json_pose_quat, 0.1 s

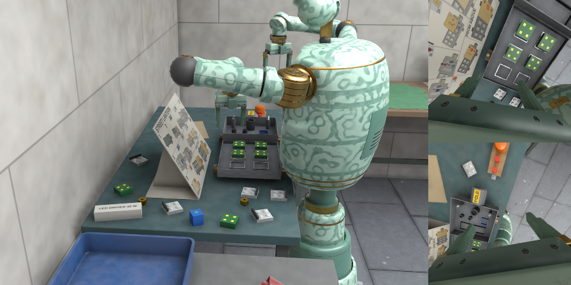R 419 -398 309, 1 0 -100, -50 -87 -1, 110. L 346 101 211, 4 -5 -100, -74 -67 0, 80. Base. Camera -505 1415 792, 53 -75 -39, -82 -58 0
{"right": {"position": [0.419, -0.398, 0.309], "rotation": [0.003, -0.966, 0.259, -0.004], "gripper": 0.110}, "left": {"position": [0.346, 0.101, 0.211], "rotation": [0.016, 0.914, -0.405, 0.030], "gripper": 0.080}, "base": [0.000, 0.000, 0.000]}

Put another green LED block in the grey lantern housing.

{"left": {"position": [0.375, 0.144, 0.240], "rotation": [0.015, 0.927, -0.373, 0.040]}}
